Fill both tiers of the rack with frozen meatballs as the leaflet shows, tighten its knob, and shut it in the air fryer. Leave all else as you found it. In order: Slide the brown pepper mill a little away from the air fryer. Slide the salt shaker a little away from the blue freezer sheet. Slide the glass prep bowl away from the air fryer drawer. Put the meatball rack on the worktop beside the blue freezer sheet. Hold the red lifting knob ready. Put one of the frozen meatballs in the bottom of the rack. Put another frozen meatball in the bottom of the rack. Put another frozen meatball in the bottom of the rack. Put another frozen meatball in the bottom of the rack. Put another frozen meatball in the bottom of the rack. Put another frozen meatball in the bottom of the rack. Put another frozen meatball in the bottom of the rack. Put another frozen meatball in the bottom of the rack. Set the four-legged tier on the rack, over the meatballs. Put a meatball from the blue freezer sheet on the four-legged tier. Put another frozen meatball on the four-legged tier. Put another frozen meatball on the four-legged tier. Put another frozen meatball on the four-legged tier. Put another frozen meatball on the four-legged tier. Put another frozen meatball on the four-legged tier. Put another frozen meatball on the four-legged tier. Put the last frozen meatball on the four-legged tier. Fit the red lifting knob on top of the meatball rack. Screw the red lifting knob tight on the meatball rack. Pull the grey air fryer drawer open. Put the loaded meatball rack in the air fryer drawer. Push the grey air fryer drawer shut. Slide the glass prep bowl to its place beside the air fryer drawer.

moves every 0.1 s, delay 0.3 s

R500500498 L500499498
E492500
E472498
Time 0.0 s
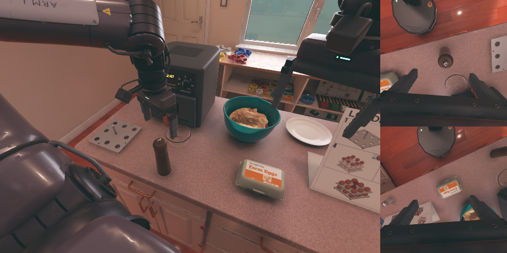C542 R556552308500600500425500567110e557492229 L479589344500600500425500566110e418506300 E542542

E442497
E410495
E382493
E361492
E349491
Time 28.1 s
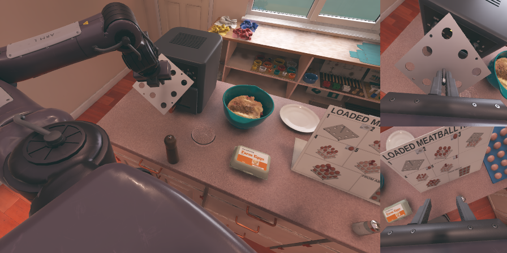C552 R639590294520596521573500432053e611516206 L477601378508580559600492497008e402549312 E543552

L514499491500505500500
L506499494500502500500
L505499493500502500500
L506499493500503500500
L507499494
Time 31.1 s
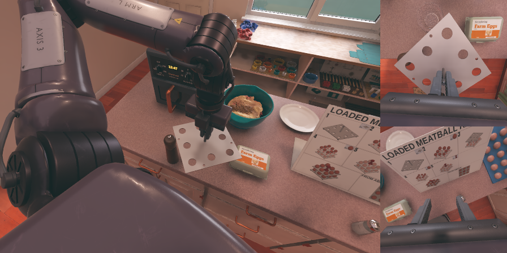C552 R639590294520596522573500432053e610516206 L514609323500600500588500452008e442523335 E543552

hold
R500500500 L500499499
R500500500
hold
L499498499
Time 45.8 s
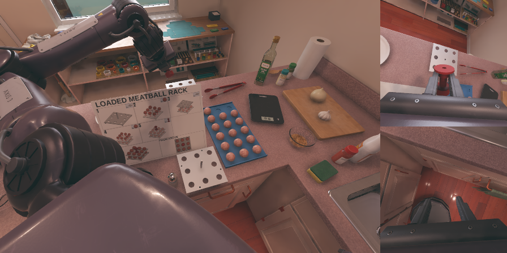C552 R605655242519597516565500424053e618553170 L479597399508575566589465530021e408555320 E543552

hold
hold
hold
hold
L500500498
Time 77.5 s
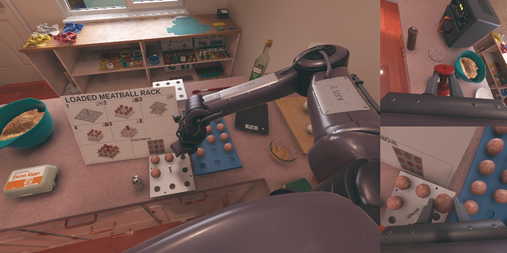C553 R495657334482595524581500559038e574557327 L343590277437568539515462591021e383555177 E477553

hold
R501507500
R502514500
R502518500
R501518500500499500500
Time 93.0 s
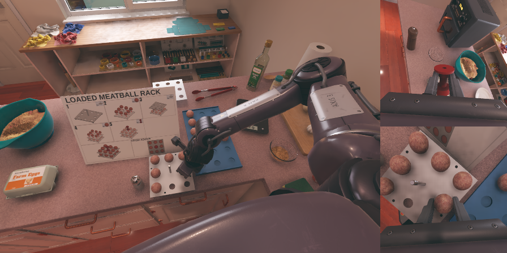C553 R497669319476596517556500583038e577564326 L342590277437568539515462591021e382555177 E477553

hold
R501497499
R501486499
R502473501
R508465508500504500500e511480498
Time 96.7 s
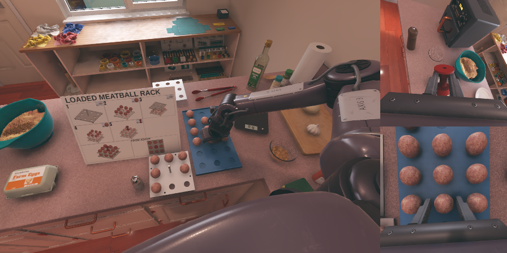C553 R526671356493596529597499524051e591561319 L342590277437567539515462591021e382555177 E477553

R501497499
R501486499
R500473498e505486499
R494466490500499500500
R487466481500498500500
R478474471500497500500
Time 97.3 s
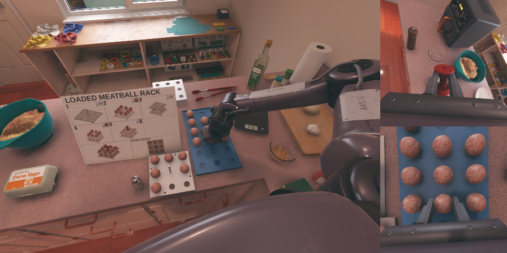C553 R526669356493595529597500524038e592560319 L342590277437568539515462591021e382555177 E477553

R472484464500496500500
R470491460500496500500
R469494460500496500500
R469497459499496500500e464501517
R470500459499496500500
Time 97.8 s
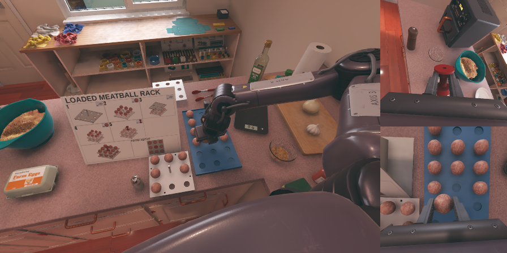C553 R517654344491595529596500529038e590555320 L342590277437567539515462591021e382555177 E477553

R471502459500495499500
R470504459500495500500
R470507460500496500500
R472509461500496500500e448511503
R476508467500497500500e450500501
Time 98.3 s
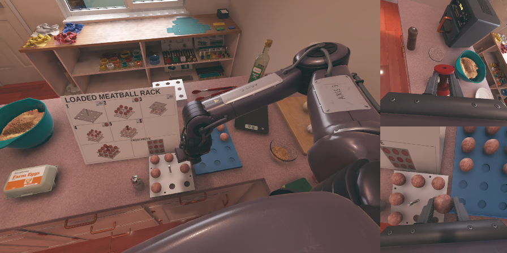C553 R500653322490596528593499537038e570557328 L342590277437568539515462591021e382555177 E477553

R482507474500497501500e460497497
R491504485
hold
R502499500
hold
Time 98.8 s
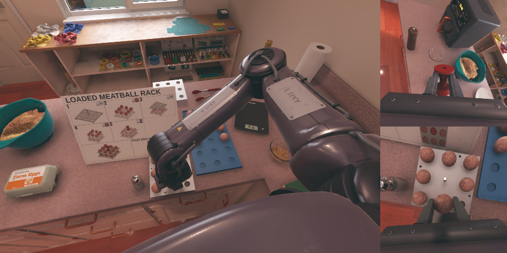C553 R485657303488595527590499543038e544560330 L343590277437568539515462591021e383555178 E477553

R501501500
R501507499
R502514499
R502518500500500500500
R503519500
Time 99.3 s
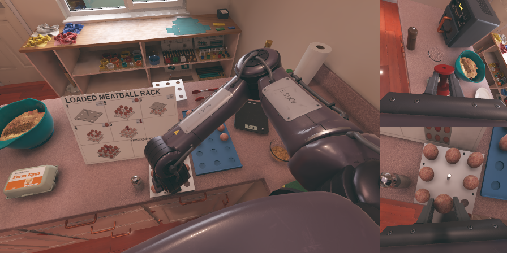C553 R484658302487595527590500543038e543561329 L343590277437567539515462591021e382555177 E477553

R503518499
R502515500500500500514
R502509499
hold
hold
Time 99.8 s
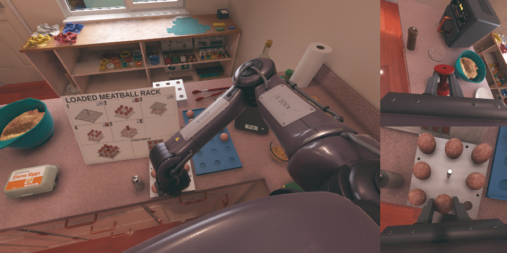C553 R485667302487595527590500543038e543566328 L343590277437568539515462591021e382555178 E477553

R501497500
R501486500
R503472501
R509463507500502500500
R517462514500503500500
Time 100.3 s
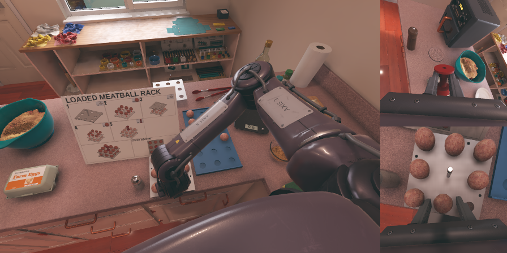C553 R485670302488596527590499543052e543568328 L343590277437568539515462591021e383555178 E477553

R527473524500505500500
R535485532500506500500e549482500
R539494536500506500500e554486496
R539498537500507500500e553492490
R538499536500507500500e550495486
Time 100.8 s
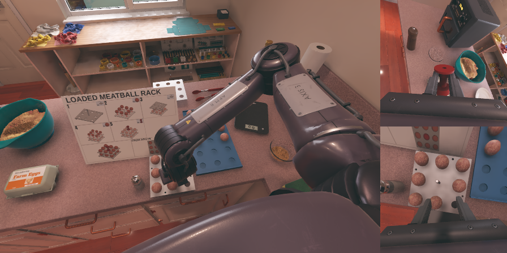C553 R492653309489595527592500539052e555557331 L343590277437568539515462591021e383555178 E477553

R538499536500506500500e547494483
R539500536500506500500
R539500536500507500500
R539500535500507500500
R539500536501507500500
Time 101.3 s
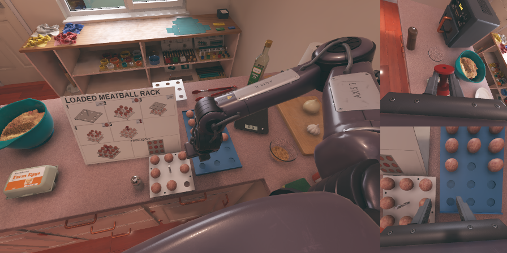C553 R512651329492596528596500527052e583552324 L342590277437567539515462591021e382555177 E477553

R539503536500507500500
R537506535500506500500
R531510529501505500500
R523512521501504500500
R513507510500503500500
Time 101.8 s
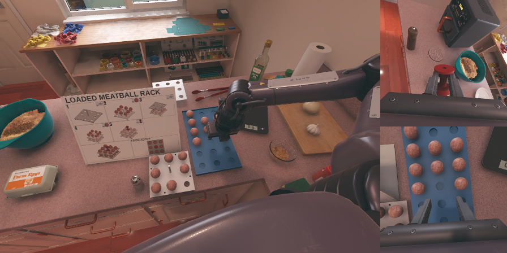C553 R533652349496596529599500515052e601552313 L342590277437567539515462591021e382555177 E477553

R504501503
hold
hold
hold
hold
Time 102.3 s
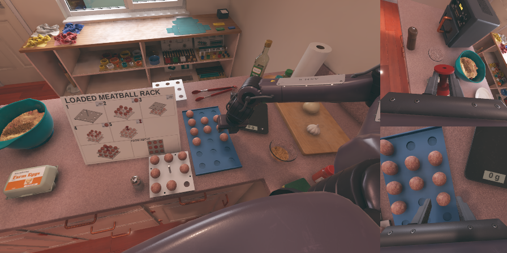C553 R543656359498596529600500508052e604553310 L342590277437568539515462591021e382555177 E477553

R500500498e496497503
hold
hold
hold
R501508499
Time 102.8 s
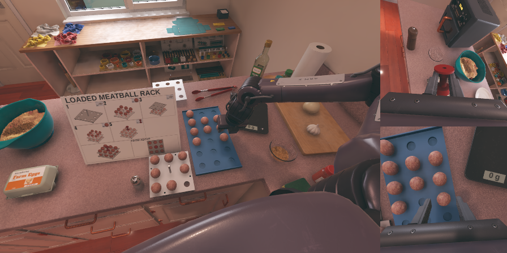C553 R543656359498596529600500508052e603553311 L342590277437567539515462591021e382555177 E477553

R501518499
R501523499
R500524500
R501524499500499500500
R501520499
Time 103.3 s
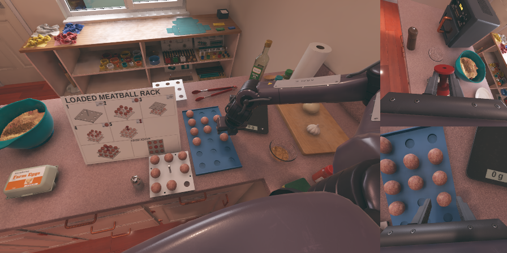C553 R543660359498596529600500508052e602554312 L342590277437567539515462591021e382555177 E477553

R501511499501500500500
hold
hold
R501498499500500500482
hold
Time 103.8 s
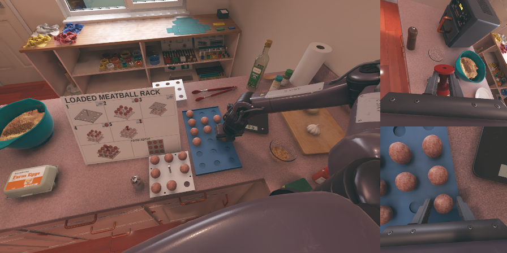C553 R543672359498596529600499509052e598558314 L342590277437568539515462591021e382555177 E477553

hold
hold
hold
hold
R500497499
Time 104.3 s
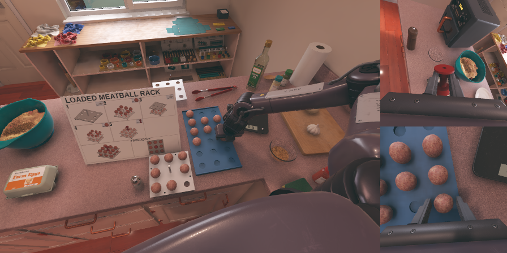C553 R543671359498596529600499509050e599558314 L342590277437567539515462591021e382555177 E477553

R500486499
R500473498
R494466490500499500500
R486466480500498500500
R478474470500497500500
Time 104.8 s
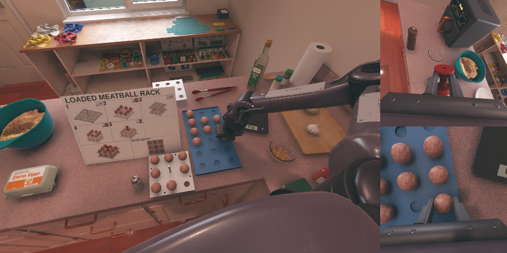C553 R542669359498595530600499509038e599557314 L342590277437568539515462591021e382555177 E477553

R472485463500496500500
R469492460500495499500
R468495460500495500500e477499518
R468497459499496500500e470499522
R469499459499496500500
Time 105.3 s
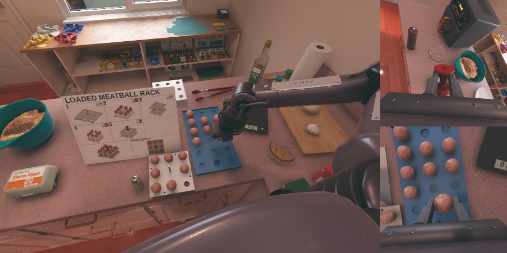C553 R533654347496595530599500513038e601554313 L342590277437567539515462591021e382555178 E477553

R469502458500495500500
R469504459500495500500
R469507459500495500500
R470509461500496500500e444512515
R475509466500496500500
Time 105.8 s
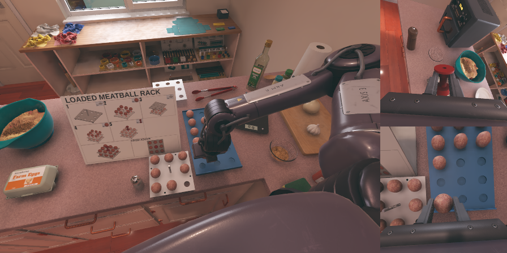C553 R515653325494595529598499522038e584555323 L342590277437568539515462591021e382555177 E477553

R482507474500497500500
R491503485
hold
R502500500500500501500
hold
